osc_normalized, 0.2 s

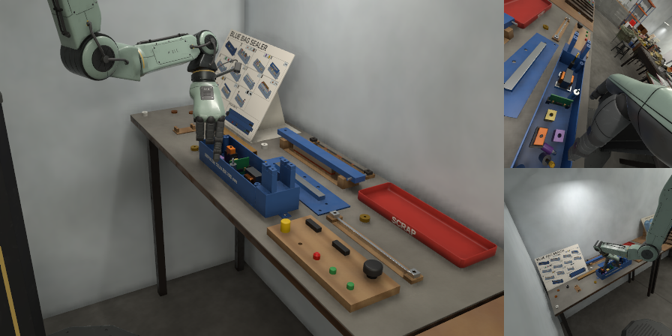R 455 8 93, 2 9 -100, -41 -91 -9, 81, tips 19 -13 147, 19 122 149, 8 52 89, -14 48 80. Base. Camera -225 -1154 671, 51 74 -43, 83 -56 2

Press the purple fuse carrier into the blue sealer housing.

[-0.008, 0.007, -0.011, 0.003, 0.005, -0.040, -0.41, 0.000, 0.000, 0.000, 0.000, 0.000, 0.000, 0.000, 0.000, 0.000, 0.000, 0.000, 0.000, 0.000, 0.000, 0.000]
